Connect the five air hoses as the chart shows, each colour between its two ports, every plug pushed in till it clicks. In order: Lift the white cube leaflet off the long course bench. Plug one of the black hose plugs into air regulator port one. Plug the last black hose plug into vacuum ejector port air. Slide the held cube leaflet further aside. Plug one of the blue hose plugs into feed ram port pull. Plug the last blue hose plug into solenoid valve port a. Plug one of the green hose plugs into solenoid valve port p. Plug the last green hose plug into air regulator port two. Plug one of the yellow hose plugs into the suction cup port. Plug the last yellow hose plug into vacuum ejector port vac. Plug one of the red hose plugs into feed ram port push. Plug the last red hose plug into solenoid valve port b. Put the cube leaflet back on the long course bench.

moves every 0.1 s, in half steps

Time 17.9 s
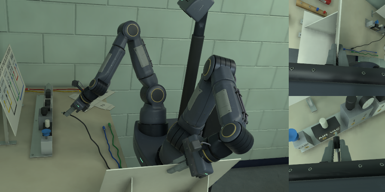C524 R423699603435575510515500599014e491594636 L534648443434571525478450584003e574587505

R497568598500462488500
R501566591502456487500
R497572577500460488500
R489582558501466490500
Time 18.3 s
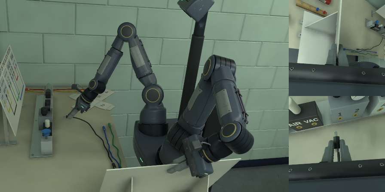C524 R422715622442581491485500599014e488600650 L534648443434571525478450584003e574587505

R472566531501478495500
R460536503 L501498502
R470512493
R488500496
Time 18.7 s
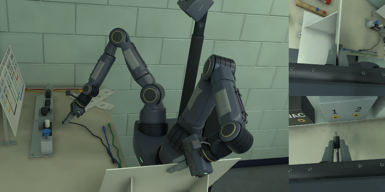C524 R415725625445583486476500597014e480609655 L534648443434571525477450584003e574587505

hold
R501498502
hold
hold
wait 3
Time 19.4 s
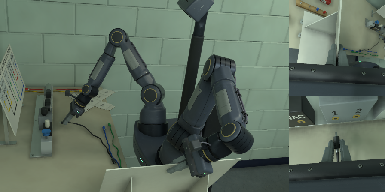C524 R415725625445582486476500597014e480609655 L534648443434571525478450584003e574587505

R486500497
R471500494
R468500494
R474500495
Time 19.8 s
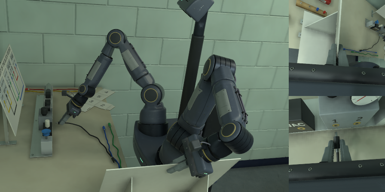C524 R410725624445582486476500597014e477609652 L534648443434571525477450584003e574587505

R479498496
R482498497
R484498496
R482498494
